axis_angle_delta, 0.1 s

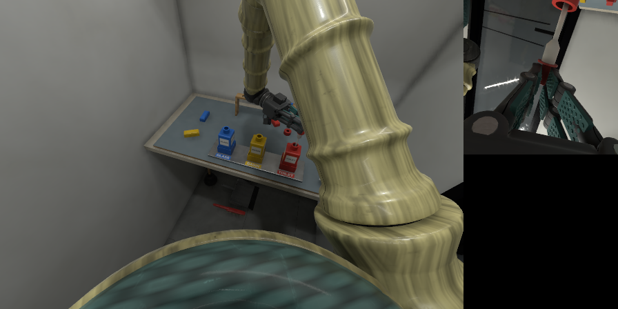R 535 -356 244, -89 -45 -8, 45 -89 0, 10. Camera 126 -18 643, 63 -15 -76, -22 -97 0

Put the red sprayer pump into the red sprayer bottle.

position: 0.0 0.1 -2.1; rotation: 0.40 -0.91 0.07 0.3; gripper: 0.0
